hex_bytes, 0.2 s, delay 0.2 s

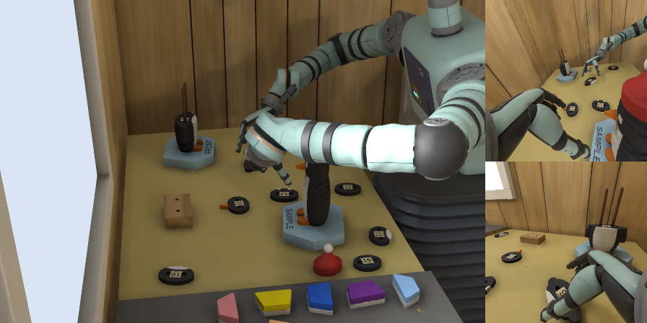R 15 758 1575, 6 71 -70, -100 1 -7, 54, tips 13 -6 105, 12 84 105, 6 36 62. L 41 653 1234, 36 87 35, 69 0 -72, 50, tips 13 3 104, 13 -82 105, 5 -37 62. Base. Camera 805, -1 45 89, 100 2 0

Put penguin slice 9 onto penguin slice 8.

7AE80384B78B821853555800800800800800800800800800800800800800800800608800800800800800800800800800800800800
